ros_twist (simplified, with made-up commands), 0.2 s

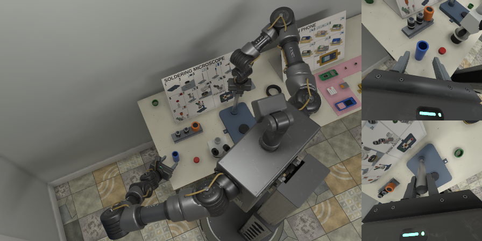R 387 -285 217, 0 0 -100, -72 -69 0, 24. L 410 191 100, 20 -76 -62, -97 -26 1, 59. Base. Camera -78 464 1704, 34 -27 -90, -70 -71 -6

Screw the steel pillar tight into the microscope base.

right_twist: {linear: {x: 0.000, y: 0.000, z: 0.000}, angular: {x: 0.00, y: 0.00, z: -2.00}}
right_gripper: {position: 0.013}
left_twist: {linear: {x: 0.000, y: 0.000, z: 0.000}, angular: {x: 0.00, y: 0.00, z: 0.00}}
left_gripper: {position: 0.059}
cmd_vel: {linear: {x: 0.000, y: 0.000}, angular: {z: 0.00}}
